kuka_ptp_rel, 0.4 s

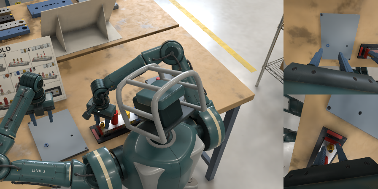R joints 139 -7 -117 98 -38 61 129, 325 91 55, 0 0 -100, 77 63 0, 33. L joints 122 66 -93 110 112 -110 35, 378 314 145, 1 0 -100, -19 -98 0, 50. Torso joints 255. Base. Camera -505 400 1138, 60 -36 -72, -48 -87 3

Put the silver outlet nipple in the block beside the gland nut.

R: PTP_REL {A1 3.71, A2 4.45, A3 4.56, A4 -3.39, A5 2.87, A6 9.59, A7 -4.70}
